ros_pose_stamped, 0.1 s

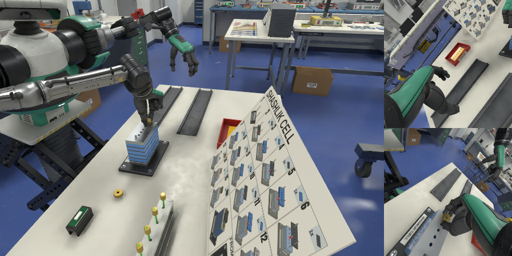R 415 21 119, 0 -1 -100, -28 96 -1, 16, tips 14 32 124, 24 61 126, 5 63 125, -10 40 59, -21 40 53. L 414 321 183, 0 -1 -100, -98 21 0, 77, tips 15 -1 124, 24 -93 125, 7 -93 126, -10 -40 66, -22 -39 59. Base. Camera 776 -516 496, -30 78 -54, 93 36 0
right_pose: {position: {x: 0.4154, y: 0.0206, z: 0.1189}, orientation: {x: 0.142, y: -0.990, z: 0.004, w: 0.001}}
right_gripper: {position: 0.0156}
right_thumb: {thumb_x: 0.0143, thumb_y: 0.0318, thumb_z: 0.1239}
right_index: {index_x: 0.0236, index_y: 0.0614, index_z: 0.1256}
right_middle: {middle_x: 0.0055, middle_y: 0.0634, middle_z: 0.1250}
right_ring: {ring_x: -0.0098, ring_y: 0.0403, ring_z: 0.0592}
right_little: {little_x: -0.0212, little_y: 0.0396, little_z: 0.0534}
left_pose: {position: {x: 0.4141, y: 0.3213, z: 0.1827}, orientation: {x: 0.628, y: -0.778, z: 0.001, w: 0.003}}
left_gripper: {position: 0.0767}
left_thumb: {thumb_x: 0.0149, thumb_y: -0.0009, thumb_z: 0.1244}
left_index: {index_x: 0.0241, index_y: -0.0925, index_z: 0.1253}
left_middle: {middle_x: 0.0067, middle_y: -0.0926, middle_z: 0.1256}
left_ring: {ring_x: -0.0098, ring_y: -0.0405, ring_z: 0.0656}
left_little: {little_x: -0.0216, little_y: -0.0388, little_z: 0.0594}
base: {forward: 0.0000, left: 0.0000, turn_left: 0.000}

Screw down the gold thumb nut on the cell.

right_pose: {position: {x: 0.4161, y: 0.0210, z: 0.1192}, orientation: {x: -0.075, y: -0.997, z: 0.000, w: 0.000}}
right_gripper: {position: 0.0007}
right_thumb: {thumb_x: 0.0171, thumb_y: 0.0477, thumb_z: 0.1185}
right_index: {index_x: 0.0219, index_y: 0.0523, index_z: 0.1221}
right_middle: {middle_x: 0.0055, middle_y: 0.0552, middle_z: 0.1219}
right_ring: {ring_x: -0.0099, ring_y: 0.0413, ring_z: 0.0567}
right_little: {little_x: -0.0213, little_y: 0.0407, little_z: 0.0521}
left_pose: {position: {x: 0.4146, y: 0.3216, z: 0.1824}, orientation: {x: 0.628, y: -0.778, z: 0.001, w: 0.003}}
left_gripper: {position: 0.0770}
left_thumb: {thumb_x: 0.0150, thumb_y: -0.0003, thumb_z: 0.1244}
left_index: {index_x: 0.0241, index_y: -0.0927, index_z: 0.1253}
left_middle: {middle_x: 0.0067, middle_y: -0.0928, middle_z: 0.1256}
left_ring: {ring_x: -0.0099, ring_y: -0.0408, ring_z: 0.0649}
left_little: {little_x: -0.0214, little_y: -0.0388, little_z: 0.0594}
